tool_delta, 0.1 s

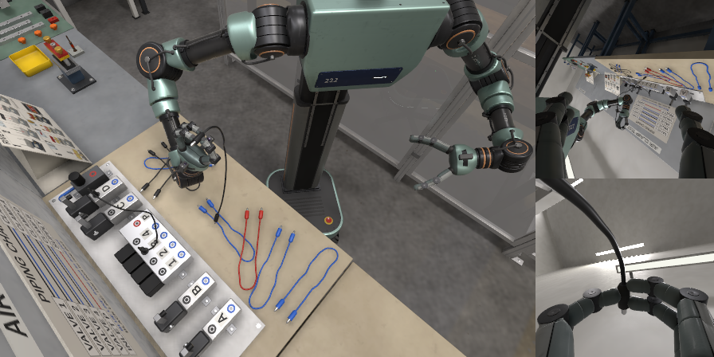R -139 508 409, 32 -94 -14, -78 -35 53, 7, tips 0 -13 129, 12 11 131, -12 10 130. L 464 716 485, -93 35 13, 1 36 -93, 126, tips 0 75 145, 12 -74 147, -12 -74 147. Base. Camera 1780, 2 86 51, 100 -2 0

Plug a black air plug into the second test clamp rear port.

R505512536479494515493t500518488i500485490m500484490 B500500500
